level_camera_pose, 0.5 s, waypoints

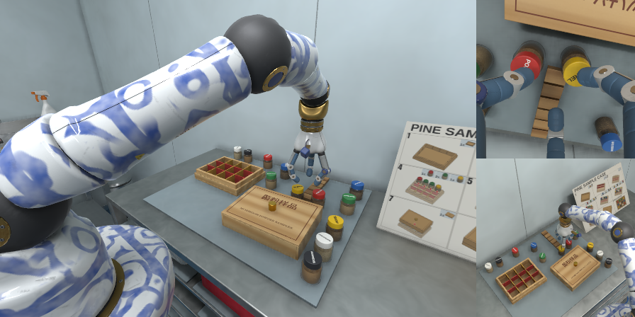R 196 327 600, 1 100 1, -58 0 82, 49, tips 0 -32 147, 28 16 147, -28 16 147. Base. Camera 1282, -2 39 92, 100 5 0
R549582400501600501442500582049t500500500i500500500m500500500 B500500500

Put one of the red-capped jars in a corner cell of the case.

R557586394502600500446501584049t500501500
